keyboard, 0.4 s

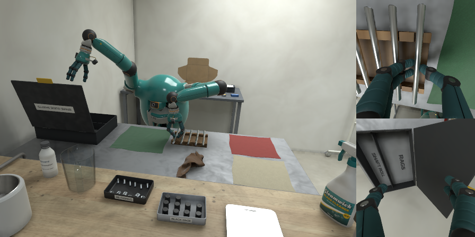R -537 261 1242, -29 93 -20, -16 -26 -95, 120, tips 0 -69 145, 12 68 147, -12 68 146. L 12 593 1267, 14 99 -3, -98 14 16, 9, tips 0 16 144, 12 -10 146, -12 -10 146. Base. Camera 621, 1 36 93, 100 -3 0

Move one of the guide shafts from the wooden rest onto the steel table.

L> z13 thumb 0 0 2 index 0 -1 1 middle 0 -1 1
